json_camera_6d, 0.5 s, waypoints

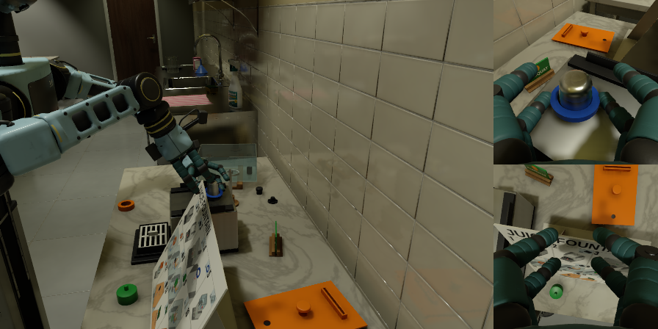R -105 31 816, 45 75 49, 37 34 -86, 34, tips 19 -25 131, 19 25 131, -19 25 131, -19 -25 131. L -103 66 1123, 61 58 -54, -77 25 -59, 76, tips 19 46 131, 19 -46 131, -19 -35 133, -19 33 133. Base. Camera 1423, -1 -93 -38
{"right": {"position": [-0.105, 0.031, 0.816], "rotation": [0.813, -0.569, 0.124, 0.370, 0.342, -0.864], "gripper": 0.034, "thumb": [0.019, -0.025, 0.131], "index": [0.019, 0.025, 0.131], "middle": [-0.019, 0.025, 0.131], "ring": [-0.019, -0.025, 0.131]}, "left": {"position": [-0.103, 0.066, 1.123], "rotation": [0.208, -0.772, -0.600, -0.767, 0.251, -0.590], "gripper": 0.076, "thumb": [0.019, 0.046, 0.131], "index": [0.019, -0.046, 0.131], "middle": [-0.019, -0.035, 0.133], "ring": [-0.019, 0.033, 0.133]}, "base": [0.000, 0.000, 0.000]}

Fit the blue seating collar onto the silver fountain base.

{"right": {"position": [-0.105, 0.031, 0.816], "rotation": [0.813, -0.569, 0.124, 0.370, 0.342, -0.864], "gripper": 0.034, "thumb": [0.019, -0.025, 0.131], "index": [0.019, 0.025, 0.131], "middle": [-0.019, 0.026, 0.131], "ring": [-0.019, -0.025, 0.131]}, "left": {"position": [-0.101, 0.075, 1.125], "rotation": [0.245, -0.734, -0.634, -0.767, 0.253, -0.589], "gripper": 0.076, "thumb": [0.019, 0.046, 0.131], "index": [0.019, -0.046, 0.131], "middle": [-0.019, -0.019, 0.131], "ring": [-0.019, 0.018, 0.131]}, "base": [0.000, 0.000, 0.000]}
